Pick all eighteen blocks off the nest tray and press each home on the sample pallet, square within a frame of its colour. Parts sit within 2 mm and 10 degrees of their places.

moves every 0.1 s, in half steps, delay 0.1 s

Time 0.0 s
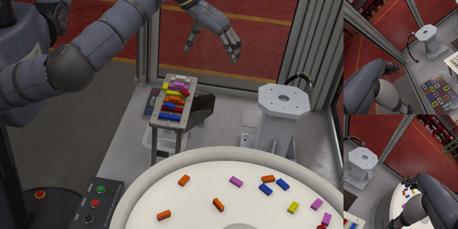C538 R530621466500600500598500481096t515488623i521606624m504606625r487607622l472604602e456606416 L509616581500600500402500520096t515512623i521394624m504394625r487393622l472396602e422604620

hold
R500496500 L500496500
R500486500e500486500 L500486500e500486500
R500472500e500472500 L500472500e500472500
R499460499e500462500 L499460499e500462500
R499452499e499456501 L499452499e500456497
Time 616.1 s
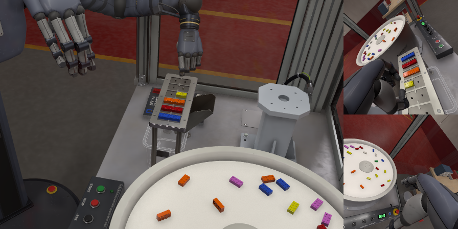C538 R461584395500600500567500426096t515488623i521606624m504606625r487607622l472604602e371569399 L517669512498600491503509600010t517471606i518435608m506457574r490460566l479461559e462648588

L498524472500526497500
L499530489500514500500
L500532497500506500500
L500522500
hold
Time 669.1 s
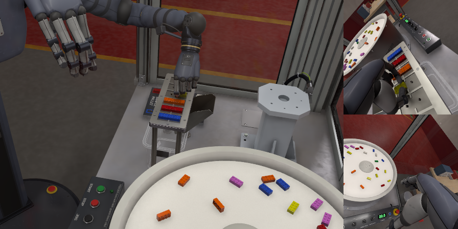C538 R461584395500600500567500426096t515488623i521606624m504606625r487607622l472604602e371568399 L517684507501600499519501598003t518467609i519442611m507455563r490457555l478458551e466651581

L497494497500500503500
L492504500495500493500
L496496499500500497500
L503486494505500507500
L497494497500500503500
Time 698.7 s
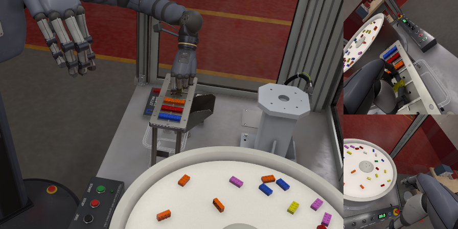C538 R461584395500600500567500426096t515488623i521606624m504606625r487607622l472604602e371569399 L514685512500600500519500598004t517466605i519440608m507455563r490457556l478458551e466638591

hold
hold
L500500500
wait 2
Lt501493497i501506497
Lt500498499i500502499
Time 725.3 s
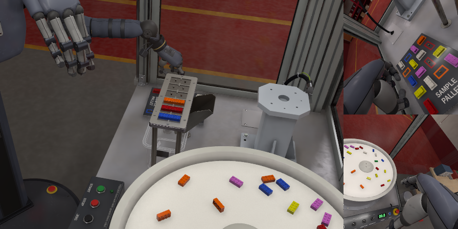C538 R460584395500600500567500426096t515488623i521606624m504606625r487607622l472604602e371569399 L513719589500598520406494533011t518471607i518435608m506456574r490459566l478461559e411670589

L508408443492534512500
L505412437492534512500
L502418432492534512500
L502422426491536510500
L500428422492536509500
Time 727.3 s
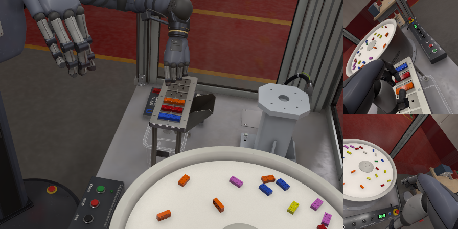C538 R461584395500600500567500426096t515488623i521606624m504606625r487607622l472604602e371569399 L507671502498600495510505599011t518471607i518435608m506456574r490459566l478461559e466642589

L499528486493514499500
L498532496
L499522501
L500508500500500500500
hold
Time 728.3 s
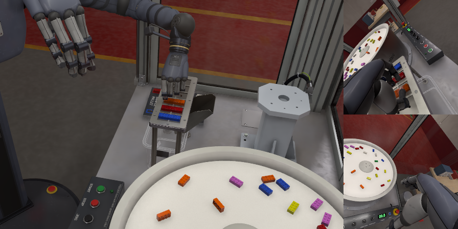C538 R461584395500600500567500426096t515488623i521606624m504606625r487607622l472604602e371569399 L507682499498600492519509598011t518471607i518435608m506456574r490459566l478461559e466645586

L499524499
L499518499500500500500
L500510500
hold
hold
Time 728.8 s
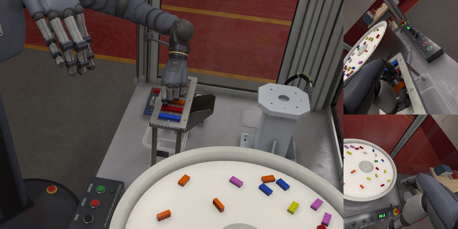C538 R460584395500600500567500426096t515488623i521606624m504606625r487607622l472604602e371569399 L507686499499600491519509598011t518471607i518435607m506456574r490459566l478461559e465647586

hold
Lt499495500i500504501
hold
Li501505500
Lt500501500i501505500
Lt500503500i501505500
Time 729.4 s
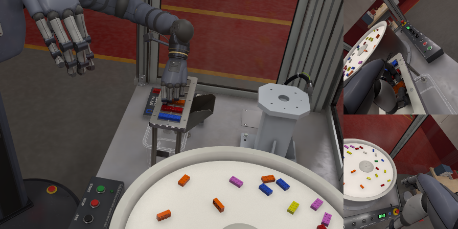C538 R460584395500600500567500426096t515488623i521606624m504606625r487607622l472604602e371569399 L507686499499600492518509598004t518467607i518439608m506456574r490459566l478461559e465647586

Lt500498498i500504498m500500499
Lt501489494i502510494m500500497r500500498l501500498
L500506503t502480489i503516489r500500497
Lt502480488i504518487m500500497l501500497
Lt502478487i504520486m500500497r500500497
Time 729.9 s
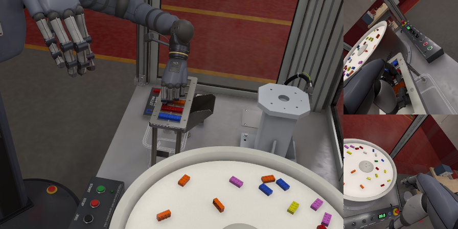C538 R460584395500600500567500426096t515488623i521606624m504606625r487607622l472604602e371569399 L507686499499600491518509598004t518467606i519441608m506456572r490459563l479461557e465647586

Lm500500497r500500497l500500498
Lm500500497l500500498
Li505521486m500500497r499500497l500500498
hold
Lm500500497r500499497l500499498
hold
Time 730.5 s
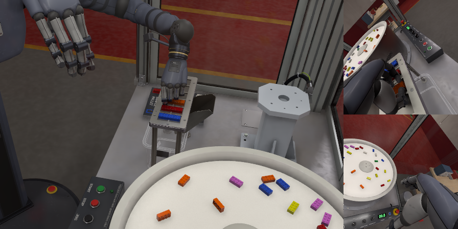C538 R460584395500600500567500426096t515488623i521606624m504606625r487607622l472604602e371569399 L507686499499600492519508598004t518467606i518441608m506456566r490460559l479460553e465647586

Lm500500497r500499498l500499498
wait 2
Lm500499499r500499499l500499500
L501504501
hold
L501502501
hold
L500500500503500500500
hold
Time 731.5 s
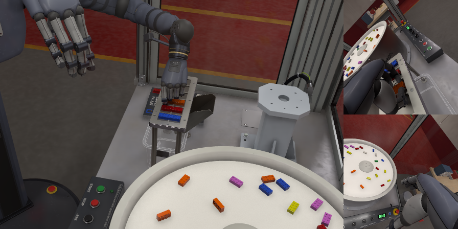C538 R460584395500600500567500426096t515488623i521606624m504606625r487607622l472604602e371569399 L507686499499600492519508598004t518467607i518441608m506455562r490458556l478458551e465647586

L500498500503500500500t503480488i505520487r499499499
L500498500503500500500t502483490i504516489l500500499
L500498500504500498500t502485492i503515491
L500496500t502486492i503514491
L500496500504500498500t501490494i502511493
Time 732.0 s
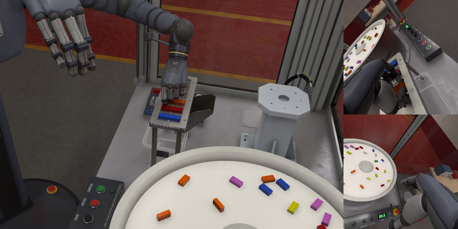C538 R461584395500600500567500426096t515488623i521606624m504606625r487607622l472604602e371569399 L507686499499600495519505598004t518467607i519441609m506455562r490457555l478458550e466646586

Lt501489494
L500494500503500500500t501487492i502514491
L500494500503500500500t501484491i503516490
L499494499504500498500t501482490i502517488
Lt502480488i500519486
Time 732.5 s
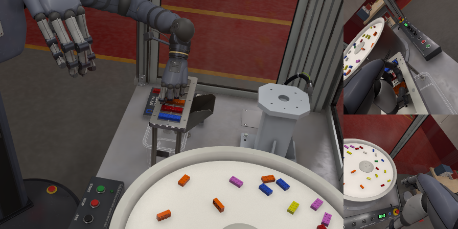C538 R461584395500600500567500426096t515488623i521606624m504606625r487607622l472604602e371569399 L507685499499600498519502598004t518467607i522441609m506455562r490457555l478458550e468644585

L500494500501500499500t503478486i502520485
hold
L503492500
hold
L503490500501500499500
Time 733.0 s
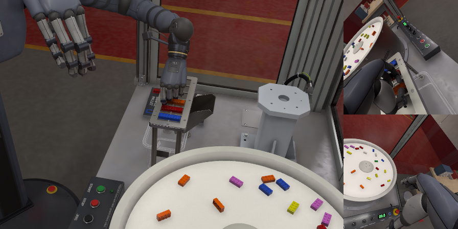C538 R461584395500600500567500426096t515488623i521606624m504606625r487607622l472604602e371569399 L506685499500600500519500598004t516467608i519441609m506455562r490457555l478458550e468643585

L501488499
L503488497
L503486497
L504484498500498500500
L507482495
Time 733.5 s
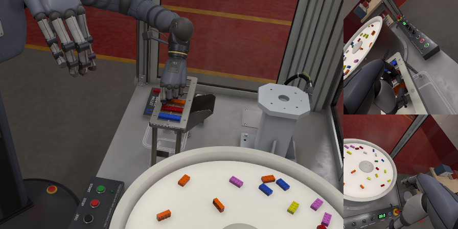C538 R461584395500600500567500426096t515488623i521606624m504606625r487607622l472604602e371569399 L506685499500600501519499598004t517467608i519441609m506455562r490457555l478458550e469643585

L504488498
L496498502494500497500
hold
L504486498501500501500
hold
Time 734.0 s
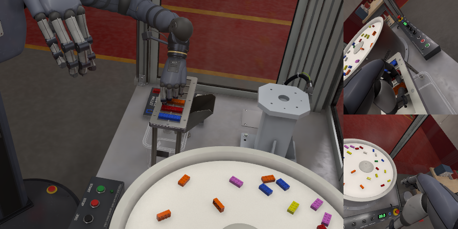C538 R461584395500600500567500426096t515488623i521606624m504606625r487607622l472604602e371569399 L506685499500600500519500598003t517467608i518441610m506455562r490457555l478458550e468643586

L497498500497500497500e496496507
Lt504478484i504521483
L504484498501498501500
L503486497
L496498502497500497500
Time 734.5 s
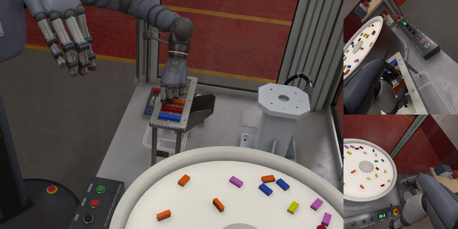C538 R461584395500600500567500426096t515488623i521606624m504606625r487607622l472604602e371569399 L507685499499600502519499598003t518467608i519442610m506455562r490457555l478458550e469642586

L496496502
L503484497501500501500
L503484497
L496498502497500500500
L496496502
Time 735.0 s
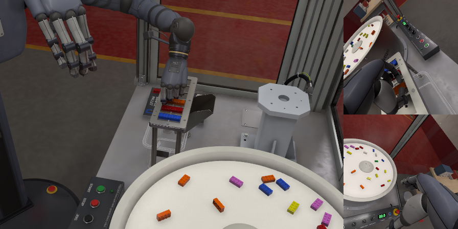C538 R461584395500600500567500426096t515488623i521606624m504606625r487607622l472604602e371569399 L507685499499600501519499598003t518467608i519442610m506455562r490457555l478458550e469641585

L503482497503500500500
hold
L496496502497498497500
hold
L503482497501500501500
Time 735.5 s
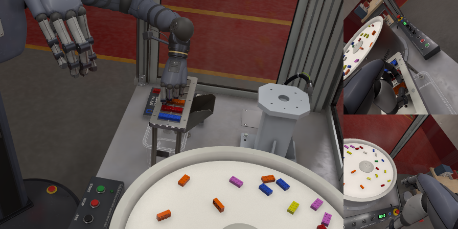C538 R461584395500600500567500426096t515488623i521606624m504606625r487607622l472604602e371569399 L507685499500600500518500598003t518466608i519441610m506455562r490457555l478458550e469642586

hold
L494496500497500497500
hold
L503482497503500500500
L503482497503500503500
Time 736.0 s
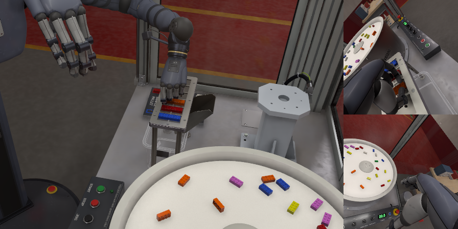C538 R461584395500600500567500426096t515488623i521606624m504606625r487607622l472604602e371569399 L507685499500600500519500598003t518467608i519442610m506455562r490457555l478458550e468642586

L494496500496500499500
Le492498509
L503482497503500500500
L503482497504500501500
L494496500496498499500
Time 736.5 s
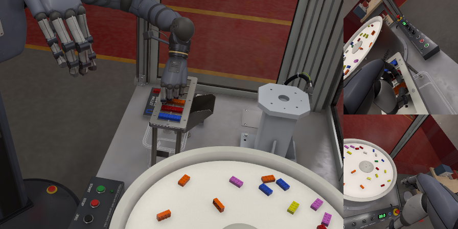C538 R461584395500600500567500426096t515488623i521606624m504606625r487607622l472604602e371569399 L507685499499600502519498598003t518467608i519442610m506455562r490457555l478458550e470640586

L496496502494498497500
L503482497503500500500
L501482496504500501500
L494496500496500499500
hold
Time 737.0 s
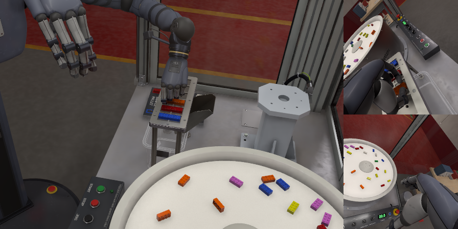C538 R461584395500600500567500426096t515488623i521606624m504606625r487607622l472604602e371569399 L507684498499600501519499598004t519467609i519442609m506455562r490457555l478458550e470640585

L501482499503500500500
L503480497
L501488499500500500500
L492504503t501481488i503514492l501500501
L495508503t501482491
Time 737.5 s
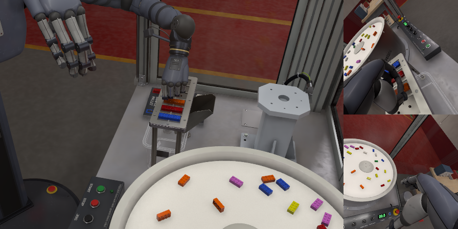C538 R461584395500600500567500426096t515488623i521606624m504606625r487607622l472604602e371569399 L507683498500600501519499598000t520460603i520450603m506455562r490457555l478458550e470639585

Lt498501503i499499504m500502512r501503511l501503509
Lt498498502
Lt500495498i501503499m500500508r500501507
Lt502485491i503512493m500499499r500499499l500499499
L499492501497500500500t502485489i503513491m500500498r500500498l501500498
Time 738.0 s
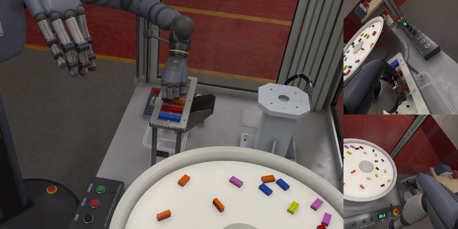C538 R461584395500600500567500426096t515488623i521606624m504606625r487607622l472604602e371569399 L507683498500600501519499598000t518460607i520449607m506457573r490460565l479461559e470640586

L499470504489500501500t501493494i501505495m500500499r500500499
L499456504485500502500t500505499i499492499m500500502r500500502l500500502
L499470504487500502500t500513501i498485501l500500502
L499490501i498486502m500500502r500500502
Lm500500502l500500501
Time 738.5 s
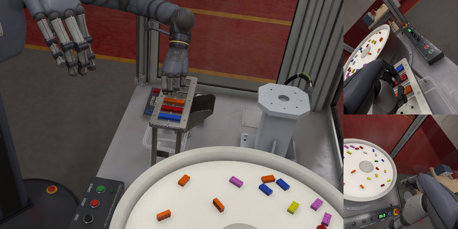C538 R461584395500600500567500426096t515488623i521606624m504606625r487607622l472604602e371569399 L506677499499600492519508598004t518467606i518439607m506457573r490460565l479461559e468641588

Lt500503500m500500501
L501504499
L501522499
L501536499i500501500
L501536499t500499500
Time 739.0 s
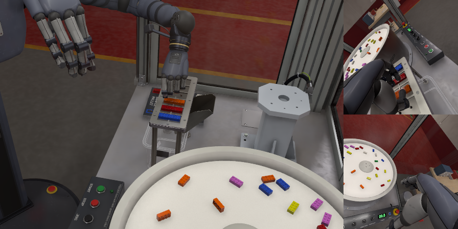C538 R461584395500600500567500426096t515488623i521606624m504606625r487607622l472604602e371569399 L507680499499600492519508598012t518472606i518434608m506457574r490460566l479461560e467642587

L500530500
L500524500
L500518500
L500508500
hold
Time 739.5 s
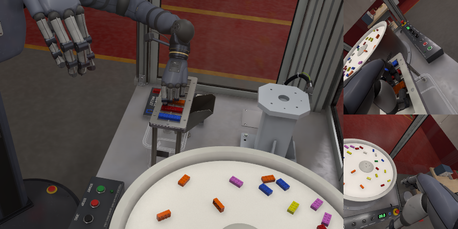C538 R460584395500600500567500426096t515488623i521606624m504606625r487607622l472604602e371569399 L507686498499600491519509598010t518471606i518435607m506457574r490460566l479461560e466645586

hold
Lt500499500i500501501
Lt499496500i500504501
hold
Lt500496500i501505500
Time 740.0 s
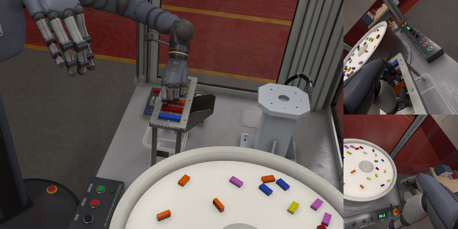C538 R460584395500600500567500426096t515488623i521606624m504606625r487607622l472604602e371569399 L507686498499600491519509598008t518469607i518436608m506457574r490460566l479461560e466645586

Lt500502500i501505500
Li501505500
L500506500t500501499i500501499
L500506503501500501500t500491496i501508495m500500498r500500498l500500498
L500506503t501482491i502514490m500500497r500500497l501500497
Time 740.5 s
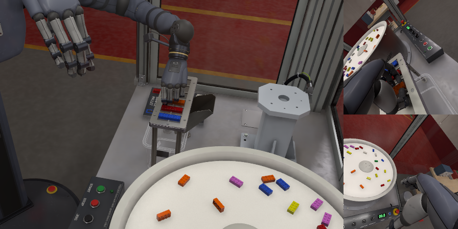C538 R460584395500600500567500426096t515488623i521606624m504606625r487607622l472604602e371569399 L507686498499600492519508598005t518469606i519442607m506457574r490460566l479461560e466645586

Lt502479489i504518488m500500497
Lm500500497r500500497l501499497
Lt501479488i502520487m500500497r500500497
Lm500500497l500500498
Lt503479487m500500497r500500497l500500498
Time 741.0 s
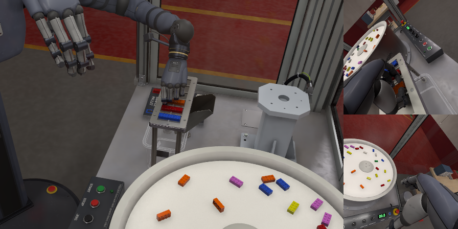C538 R460584395500600500567500426096t515488623i521606624m504606625r487607622l472604602e371569399 L507686499499600492519508598003t518467606i519441608m506457569r490460561l479460555e466645586

hold
Li504521486m500500497r500499497l500499498
hold
hold
Lm500499498r499499499l500499499
hold
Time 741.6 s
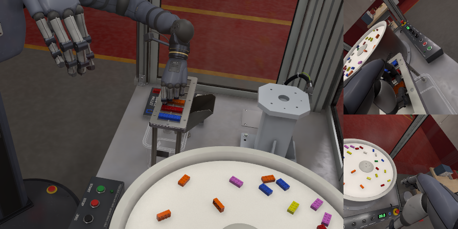C538 R460584395500600500567500426096t515488623i521606624m504606625r487607622l472604602e371569399 L507686499499600492519508598004t518467606i519441608m506456564r490458557l478459552e466645586

hold
Lm500499499r500499499
L501504499
hold
L501502499
hold
L501500499
L501500499503500500500
L501498499
L501498499503500500500
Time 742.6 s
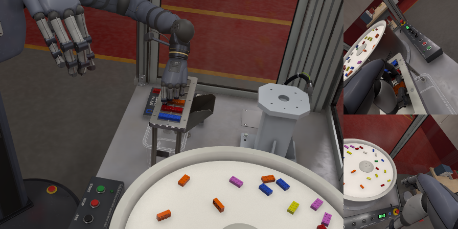C538 R460584395500600500567500426096t515488623i521606624m504606625r487607622l472604602e371569399 L507686498498600493519507598004t518467607i519441608m506455563r490458556l478458551e467644586

L501498499504500498500
L501496499
hold
L501496499503498500500
L501494499504498498500
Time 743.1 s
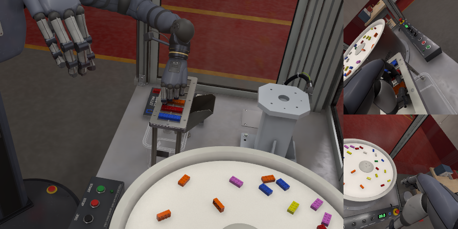C538 R461584395500600500567500426096t515488623i521606624m504606625r487607622l472604602e371569399 L507686498499600496519504598004t518467607i519442609m506455563r490458556l478458551e468643586

L501494499504500498500
L501494499
L500492500503500500500t502478485l500500499
L500492500504500498500
L500492497
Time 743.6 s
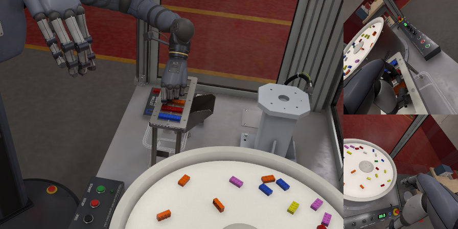C538 R461584395500600500567500426096t515488623i521606624m504606625r487607622l472604602e371569399 L507685498499600499519501598004t518467608i519442609m506455563r490458556l478458551e469642586

hold
L500490500
L499490499
L500488497
L499488499501500499500
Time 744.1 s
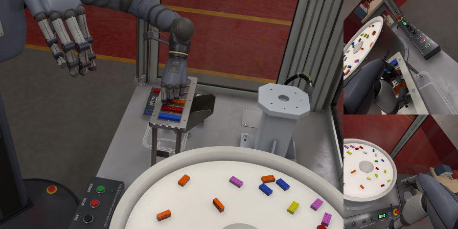C538 R461584395500600500567500426096t515488623i521606624m504606625r487607622l472604602e371569399 L507685498500600500519500598004t519467608i519442609m506455563r490457556l478458551e469641586

L499486499
L500484497t503475483i505523483r500499500
L501484496501500501500
L504482496
L500490500497498500500
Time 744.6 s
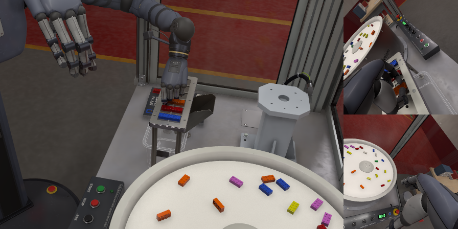C538 R461584395500600500567500426096t515488623i521606624m504606625r487607622l472604602e371569399 L507684498499600502519498598004t518467609i518443611m506455563r490457556l478458551e470640585

L493500502494498497500
L496496502
L503486497504500501500
L501490499504500501500
L493500502497500497500
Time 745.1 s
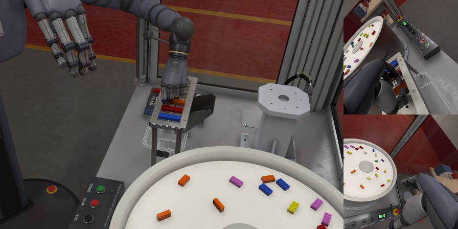C538 R461584395500600500567500426096t515488623i521606624m504606625r487607622l472604602e371569399 L507684498499600502519498598004t518468609i518443611m506455563r490457556l478458551e470640585

L496496502496500499500
L503484497503500503500
L501488499e511482499
L493500502497498497500
L496496502
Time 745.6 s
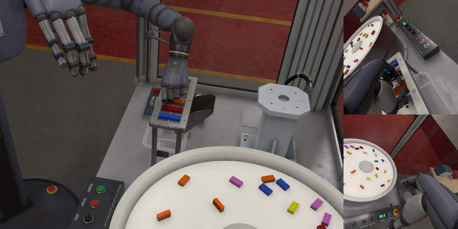C538 R461584395500600500567500426096t515488623i521606624m504606625r487607622l472604602e371569399 L507684498499600501519499598004t518467609i518443611m506455563r490457556l478458551e470639585

L503482497501500501500
L501488499
L493500502497500497500
L494494500497500497500
L503482497504500501500
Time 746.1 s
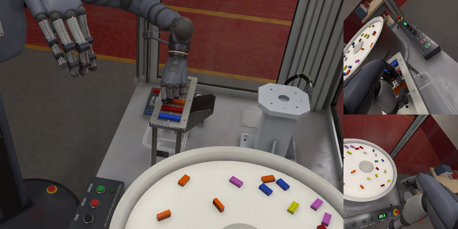C538 R461584395500600500567500426096t515488623i521606624m504606625r487607622l472604602e371569399 L507684498501600500519500598004t518467609i518442611m506455563r490457556l478458551e470639586

L501486499503500503500
L493500502497498497500
L494494500
L503482497504500501500
L500486497503500503500
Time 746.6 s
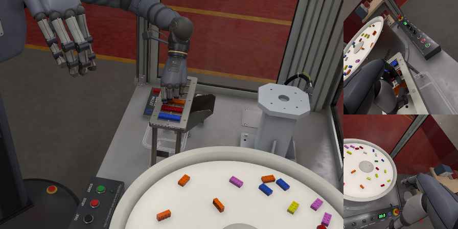C538 R461584395500600500567500426096t515488623i521606624m504606625r487607622l472604602e371569399 L507684498500600501518499598004t518467609i518443611m506455563r490457556l478458551e470639586

L493500502496500499500
L496494502
L503482497503500500500
L500486497e513480498
L493500502497500497500
